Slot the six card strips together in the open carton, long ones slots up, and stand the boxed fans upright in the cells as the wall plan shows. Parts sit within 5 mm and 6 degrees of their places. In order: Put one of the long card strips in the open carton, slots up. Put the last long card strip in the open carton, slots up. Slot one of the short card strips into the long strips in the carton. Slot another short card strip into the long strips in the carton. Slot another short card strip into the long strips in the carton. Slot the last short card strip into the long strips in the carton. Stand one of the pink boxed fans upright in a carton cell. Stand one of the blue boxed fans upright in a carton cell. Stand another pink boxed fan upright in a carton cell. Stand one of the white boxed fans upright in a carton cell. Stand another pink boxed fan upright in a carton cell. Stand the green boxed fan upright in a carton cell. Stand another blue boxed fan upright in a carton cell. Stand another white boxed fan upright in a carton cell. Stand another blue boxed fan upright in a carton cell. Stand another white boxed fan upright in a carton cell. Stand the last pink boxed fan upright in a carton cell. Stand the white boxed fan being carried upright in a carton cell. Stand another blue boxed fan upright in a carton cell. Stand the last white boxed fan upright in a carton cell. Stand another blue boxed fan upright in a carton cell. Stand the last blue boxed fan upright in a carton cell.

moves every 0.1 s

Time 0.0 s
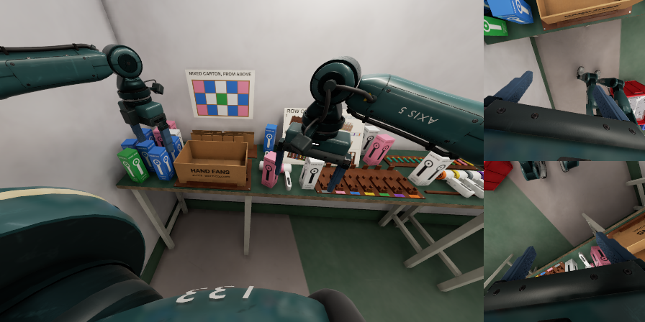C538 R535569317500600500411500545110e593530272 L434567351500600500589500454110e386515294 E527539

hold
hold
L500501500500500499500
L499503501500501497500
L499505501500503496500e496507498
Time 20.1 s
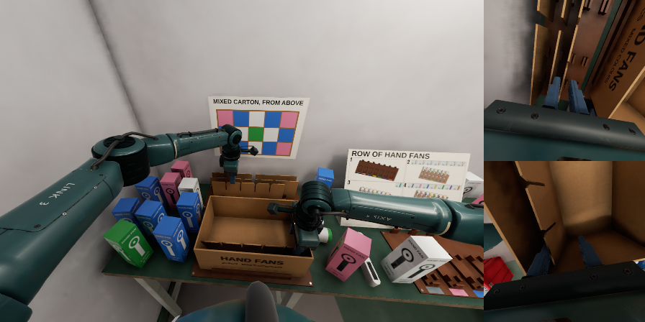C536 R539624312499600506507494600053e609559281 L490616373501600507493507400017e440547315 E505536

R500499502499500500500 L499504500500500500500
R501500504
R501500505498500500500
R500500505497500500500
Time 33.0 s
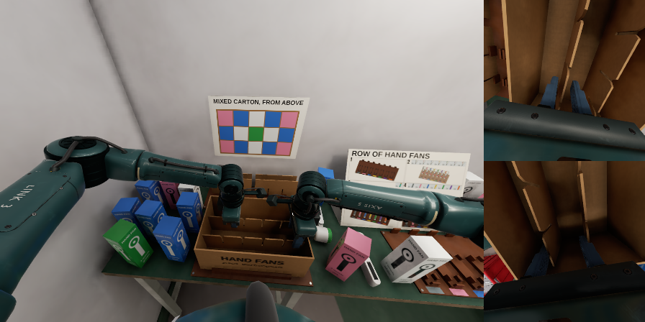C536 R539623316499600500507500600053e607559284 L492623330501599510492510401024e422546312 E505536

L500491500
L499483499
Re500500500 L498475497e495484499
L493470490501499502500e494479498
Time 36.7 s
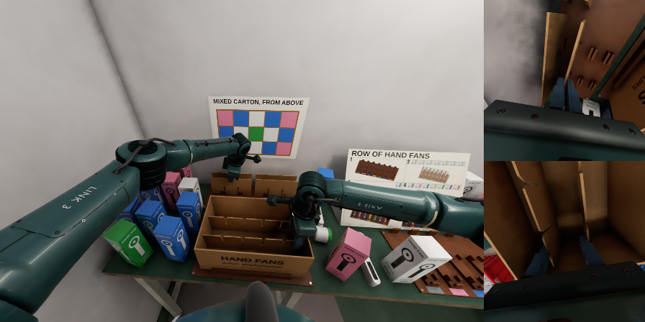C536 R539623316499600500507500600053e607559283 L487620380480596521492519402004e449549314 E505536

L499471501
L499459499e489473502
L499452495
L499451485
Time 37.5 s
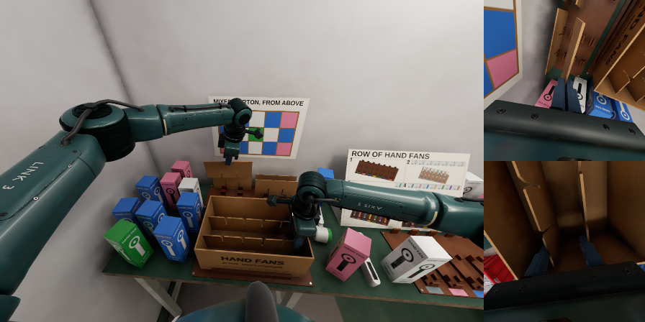C536 R539623316499600500507500600053e607559284 L486590370480596519503520402002e437531314 E505536

L499492484497482498500
L499493483497482498500
L499493482497482498500
L499494481497482498500
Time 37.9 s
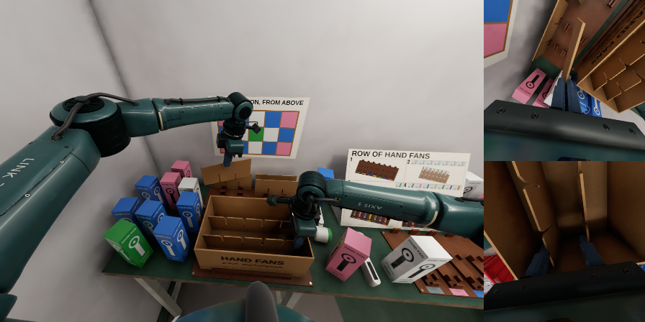C536 R539623316499600500507500600053e607559284 L485586362478597509530515406002e436529314 E505536

L499494479497482498500
L499495478497482498500
L499496476497482499500
L499497474497481499500e490496498
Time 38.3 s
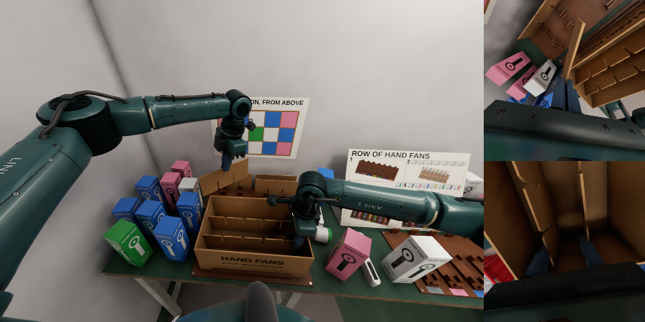C536 R539623316499600500507500600053e607559284 L484584352480598499555511417002e432528313 E505536

L499497474497481498500e487495497
L499497474497482498500e487496497
L500496474497482498500
L500496474497482498500
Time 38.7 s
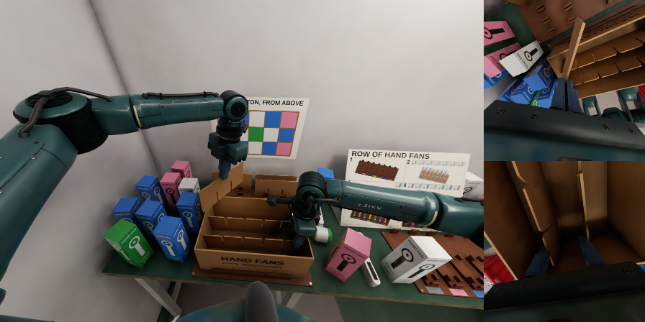C536 R539624316499600500507500600053e607559284 L484583341484598490576506435002e427526312 E505536

L500496474497482498500
L499497474497482498500
L499497476497483498500
L500498483497484499500
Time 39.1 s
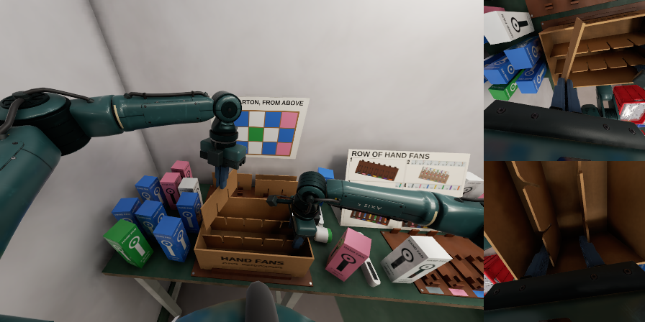C536 R539624316499600500507500600053e607559284 L484581330490598483591502458002e420526310 E505536

L501501489498486499500
L501507490499492499500
L499512490e496502499
L499512494
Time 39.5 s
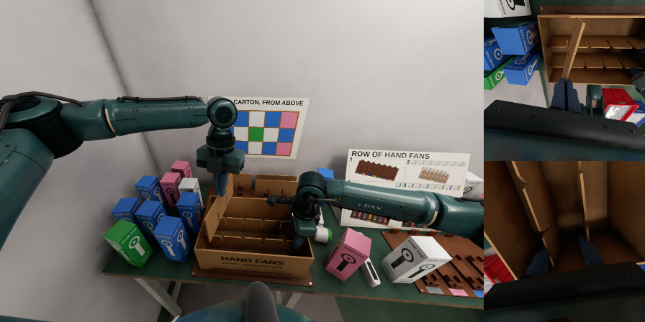C536 R539623316499600500507500600053e607559284 L484584325493598480595500470002e417527310 E505536

L500509499
L500505500
hold
hold
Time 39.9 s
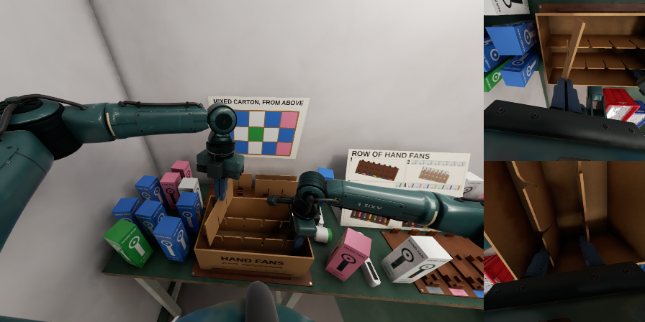C536 R539623316499600500507500600053e607559284 L484586324493598480595500470002e417528310 E505536

hold
L500504500
R500500501 L501509500
L501511499500499501500
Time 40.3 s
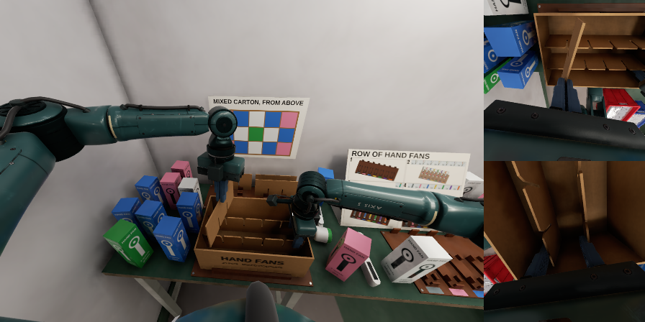C536 R539623317499600500507500600053e607559284 L484589324493598480595500470002e417529310 E505536

R500500502 L500510499500496501500
L500508500500492500500
R500500501 L500507500500489499500
R500500501 L500507500500487500500
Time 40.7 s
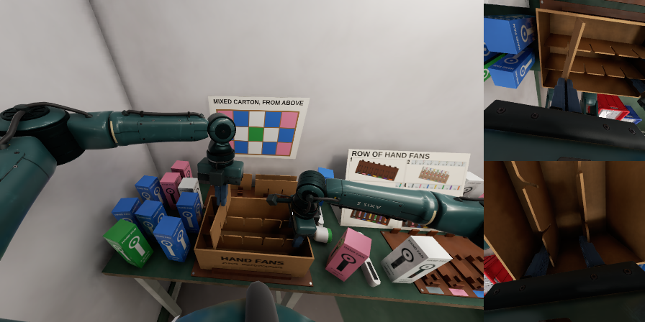C536 R539623317499600500507500600053e607559284 L484592324496598479599501483002e417531310 E505536

R500500501 L500509500500488500500
L500518500500493500500
L500526500
L500527500e503509502
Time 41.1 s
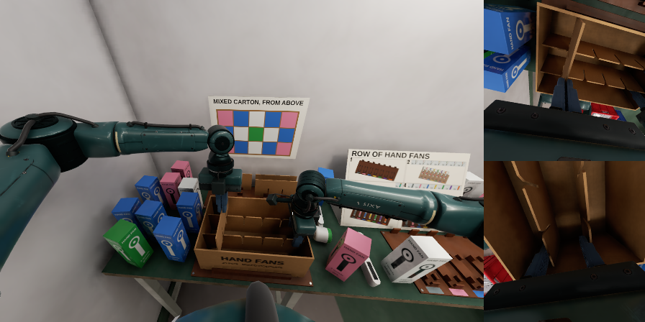C536 R539623317499600500507500600053e607559284 L484601324497598479600501492002e416535310 E505536

L500523500
L500518500
L500515500
L500515500
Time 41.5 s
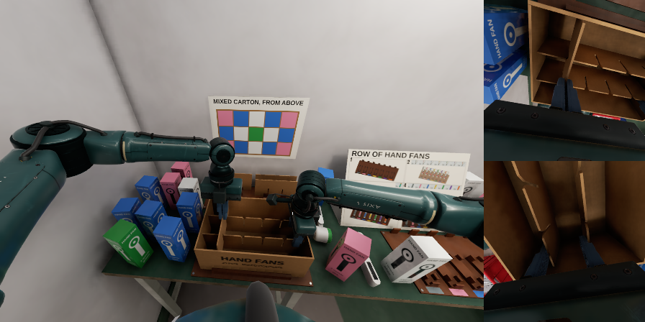C536 R539623317499600500507500600053e607559284 L484609324497598479600501492002e417538311 E505536

L500517500
L500520501
L500521500
L500517500
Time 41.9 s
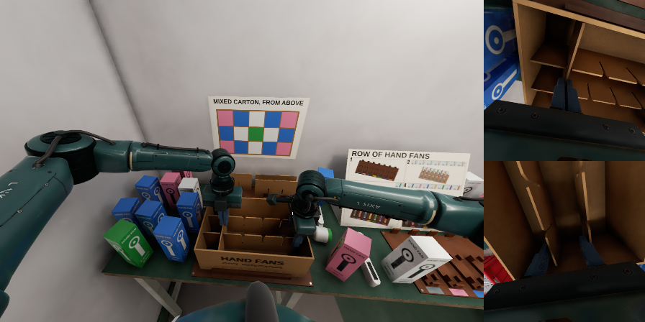C536 R539623317499600500507500600053e607559284 L484618324497598479600501492002e418543311 E505536

L500511500
L500505500
hold
hold
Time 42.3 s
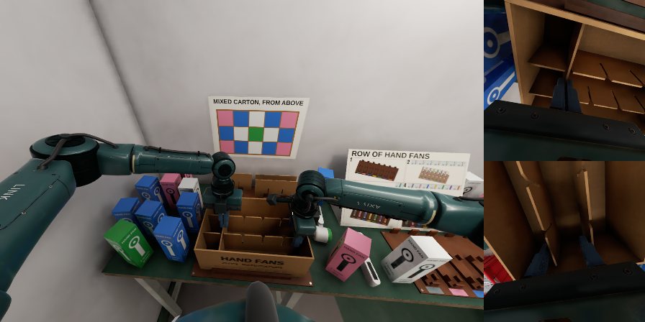C536 R539623317499600500507500600053e607559284 L484620324497598479600501492002e418544311 E505536

R500495500 L500501499500500500522
R500489500
R500482500
R500476502500500500471 L500499500
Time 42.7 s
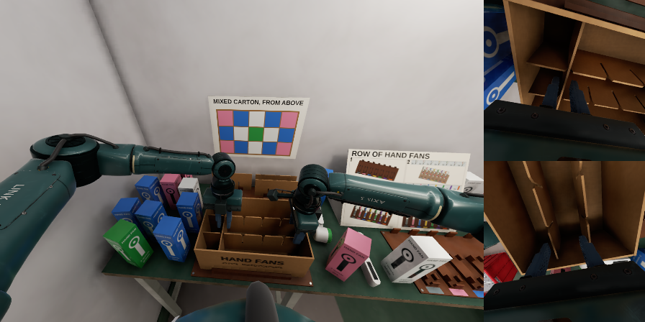C536 R539618317499600500507500600052e607557284 L484620324497598479600501491024e418545311 E505536

R499474510500500501500 L500495501
R498476521501500502500 L500489501
R496486533501500503500 L500480502
R495495543502500504500 L499473504e497484499
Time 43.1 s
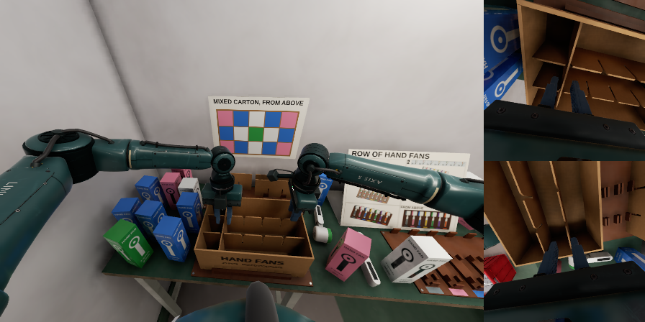C536 R538609329496600501507499600024e605553287 L484613325497598479600501492024e418542311 E505536

R494499548502499505500 L498475511501503499500e498486499
R494499550502499505500 L498483516502506499500e501491500
R494500551502500505500 L498491516504511499500e501495500
R494499550503500505500 L498496514505515499500e501495500
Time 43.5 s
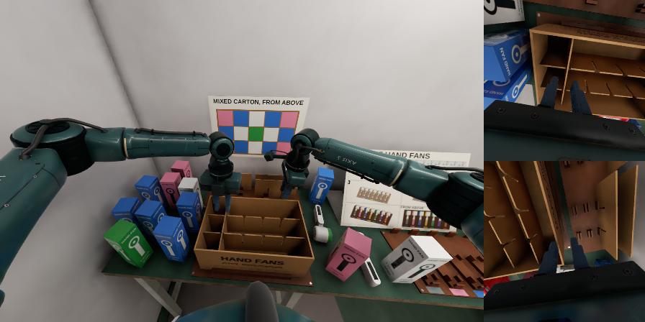C536 R536609350488599503506497600024e596553293 L483607331497599484598500479024e417537311 E505536

R495499549503500505500 L498500515506517499500
R495499548503500505500 L498501519506517498500
R495500543503500504500 L497502522505517498500
R495500536503500503500 L497502523505517499500
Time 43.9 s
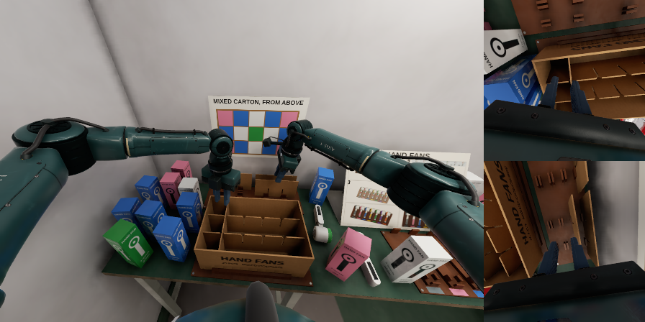C536 R533608370481598507507494600024e582553300 L482607339496600492589500455024e418537311 E505536

R497500525 L498502523506516498500
R499500515501500501500 L498502523506516498500
L497502523506517498500
R500500502 L498501523506517498500
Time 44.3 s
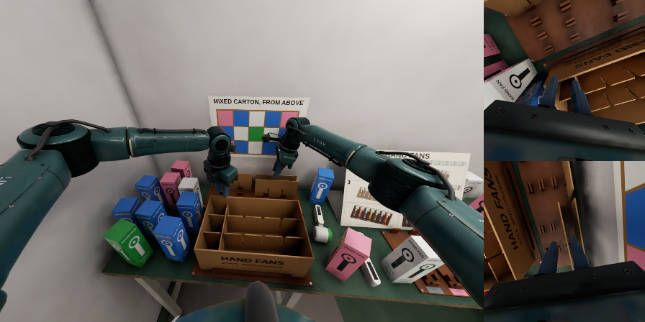C536 R533608376479598508507494600024e573552302 L481608350499600502575502433024e418539311 E505536

L498501523506517499500
L498501523505517499500
L498502523505516498500e501499500
L498502523506516498500
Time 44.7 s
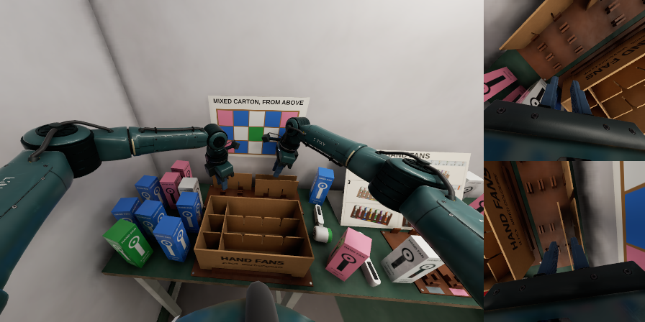C536 R533608376480598508507493600024e573552302 L480608360503600509556506417024e419539312 E505536

L498501523506517498500
L498501523506517498500
L498501523506517498500
L498501522506517499500
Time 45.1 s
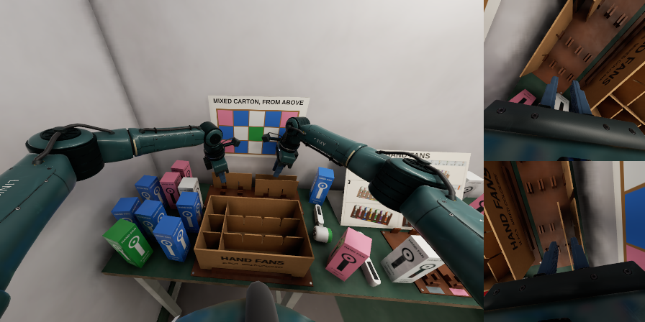C536 R533608376480598508507493600024e574552302 L479609370509598516533513406024e419541312 E505536

L498501522506517499500
L499502522505516498500
L499502522505516498500
L499501521506516498500
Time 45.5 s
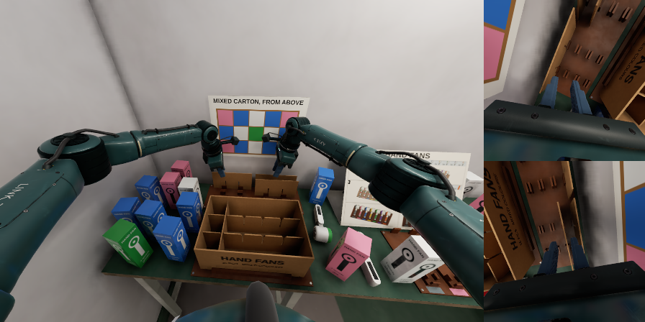C536 R533608376480598508507493600024e574552302 L479609380517596521509520402024e421544312 E505536

L499501519505515499500
L499501516504512499500
L500500511503508499500
L499500506502505499500
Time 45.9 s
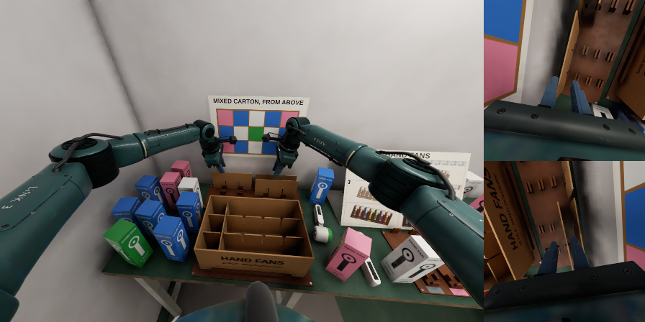C536 R533608376480598508507493600024e574552302 L479610386522595523494525403024e424547313 E505536

hold
L500500501501501500500
hold
hold
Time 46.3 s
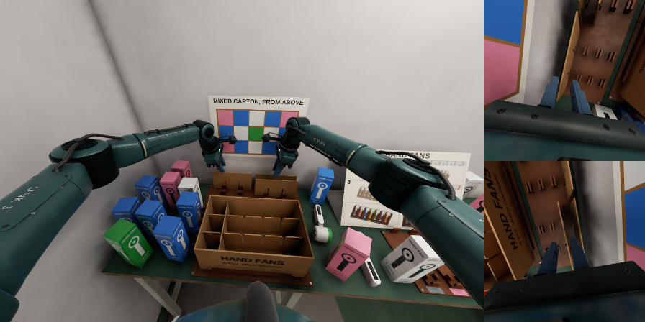C536 R533608376480598508507493600024e574552302 L479610386523594523492526404024e424547313 E505536

R502505500500500500495
R505511500
R510518501
R512523501501500500500
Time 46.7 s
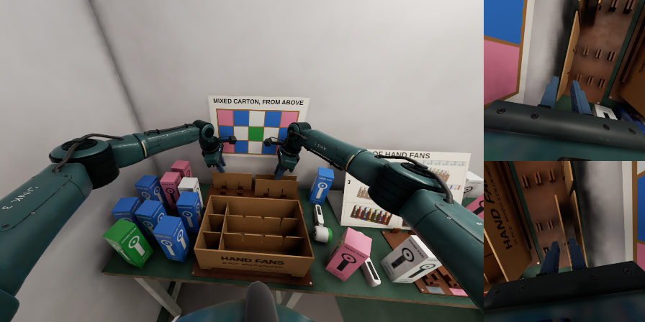C536 R536614376480598508507493600019e574554302 L479610386523594523492526404024e424547313 E505536

R507524501
R500522501
R496518502
R497514501
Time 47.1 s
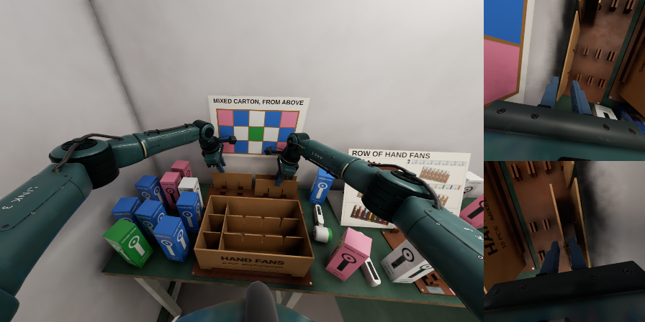C536 R536623376480597509507493599019e572559301 L479610386523594523492526404024e424547313 E505536

hold
R500502500
R501500500500500500481
hold
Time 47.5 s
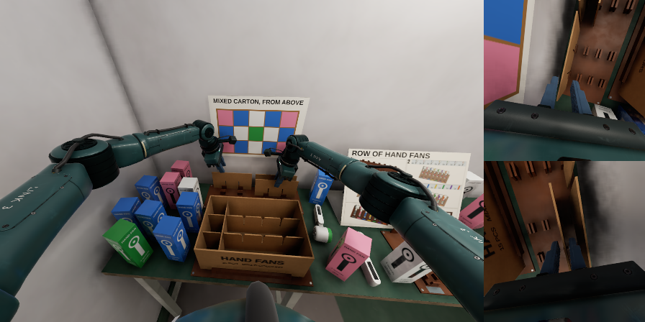C536 R536624376480597509507492599013e571559301 L479610386523594523492526404024e423547313 E505536

hold
hold
hold
hold
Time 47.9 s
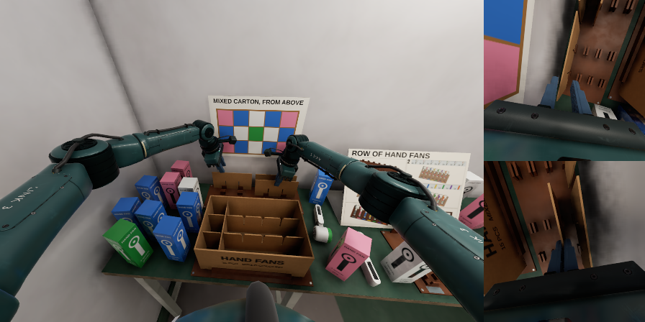C536 R536624376479598508507494600002e571559301 L479610386523594523492526404024e424547313 E505536

hold
hold
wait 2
R500495502
R500488502
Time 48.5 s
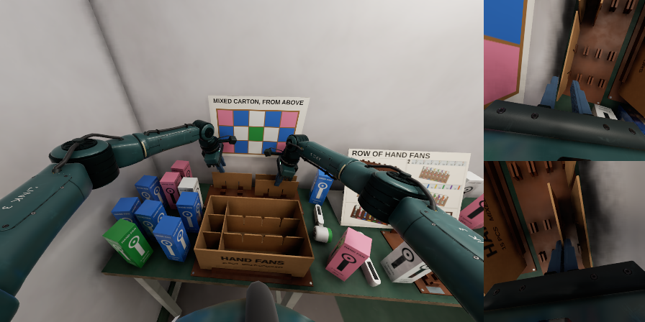C536 R536624376479598507507494600002e571559301 L479610386523594523492526404024e424547312 E505536

R500477503
R500466502 L499498499500500500500
R500461500
R499457493
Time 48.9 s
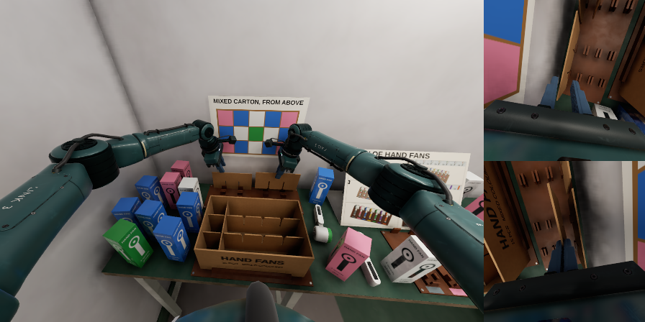C536 R536611376480597509507492599002e575554301 L479610386523595523492526404024e424547313 E505536

R498454484
R498457477499499500500
R498470478499494500500
R498483481499488500500
